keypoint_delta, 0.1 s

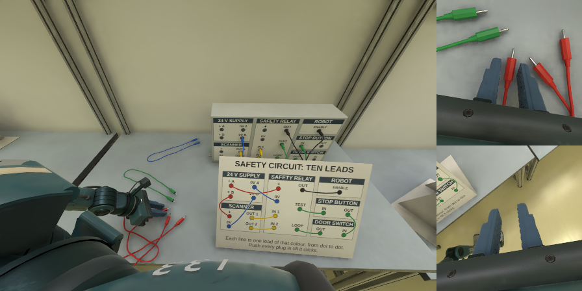R 510 221 7, 19 91 38, 90 -1 -43, 22. L -212 566 299, 50 81 30, 50 1 -86, 22. Base. Head 26 40. Camera 582, 0 64 77, 100 0 0

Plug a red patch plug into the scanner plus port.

R500500501500501500500501500 L500502500489500519511500481 B500500500 E500500
